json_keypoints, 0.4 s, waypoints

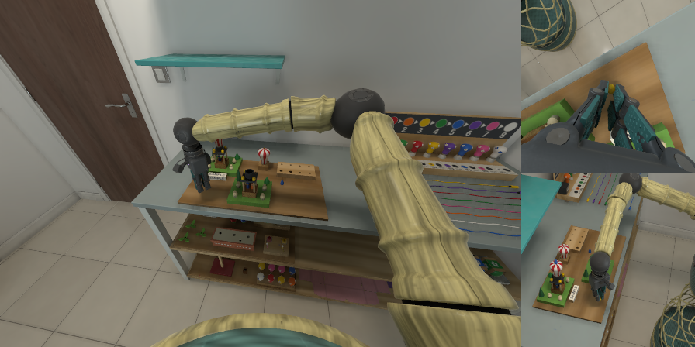R 659 239 78, 0 0 -100, 79 61 0, 12. Camera 136 1 555, 78 1 -62, 1 -100 0
{"arm": {"points": [658.8, 238.9, 197.6, 646.0, 229.7, 77.6, 671.1, 249.0, 77.6]}}

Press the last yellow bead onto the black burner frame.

{"arm": {"points": [676.8, 120.4, 284.5, 668.2, 114.5, 164.5, 684.0, 126.7, 164.5]}}
